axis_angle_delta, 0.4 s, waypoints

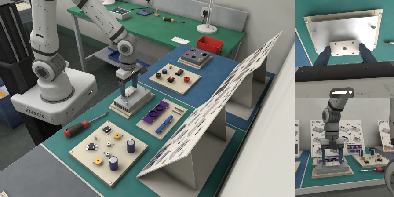R 427 77 63, -1 0 -100, -24 -97 0, 71. Camera 790 -610 671, -28 71 -65, 92 39 3

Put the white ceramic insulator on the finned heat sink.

position: 0.0 0.0 -0.9; gripper: 6.6
